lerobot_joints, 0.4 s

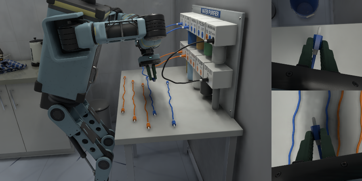R joints 114 -1 -110 102 -93 98 -3, 379 -27 108, 13 -46 -88, -96 -27 -1, 15. L joints 122 75 -116 134 -119 97 -44, 365 417 142, 13 45 -88, 97 -25 1, 15. Torso joints 452. Base. Camera 304 -1186 529, -2 92 -39, 100 -1 -7
{"right_j1.pos": 114.1, "right_j2.pos": -0.6, "right_j3.pos": -109.9, "right_j4.pos": 101.5, "right_j5.pos": -93.1, "right_j6.pos": 98.3, "right_j7.pos": -3.3, "right_grip.pos": 14, "left_j1.pos": 122.0, "left_j2.pos": 74.5, "left_j3.pos": -115.8, "left_j4.pos": 134.1, "left_j5.pos": -118.7, "left_j6.pos": 97.1, "left_j7.pos": -43.5, "left_grip.pos": 14, "t1.pos": 452.5, "forward.pos": 0.0, "left.pos": 0.0, "turn_left.pos": 0.0}

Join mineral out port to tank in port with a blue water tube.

{"right_j1.pos": 127.3, "right_j2.pos": 1.3, "right_j3.pos": -105.7, "right_j4.pos": 112.5, "right_j5.pos": -89.4, "right_j6.pos": 97.2, "right_j7.pos": -18.4, "right_grip.pos": 0, "left_j1.pos": 137.2, "left_j2.pos": 75.5, "left_j3.pos": -107.9, "left_j4.pos": 137.5, "left_j5.pos": -105.4, "left_j6.pos": 103.5, "left_j7.pos": -64.2, "left_grip.pos": 0, "t1.pos": 452.4, "forward.pos": 0.0, "left.pos": 0.0, "turn_left.pos": 0.0}
